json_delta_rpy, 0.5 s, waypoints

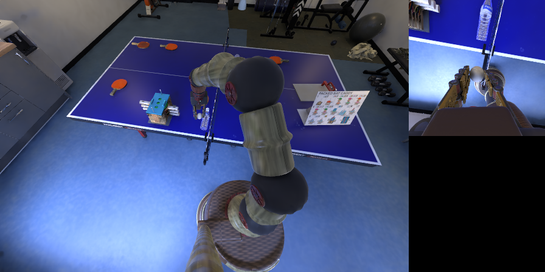R 594 192 343, 0 1 -100, -1 -100 -1, 36. Base. Head -3 60. Camera 44 191 1038, 49 -3 -87, -5 -100 0

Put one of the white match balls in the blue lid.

{"arm": {"position": {"x": 0.0, "y": 0.0, "z": 0.1}, "grip": 0.26}, "base": {"forward": 53.9, "left": 153.2, "turn_left": -3.8}}
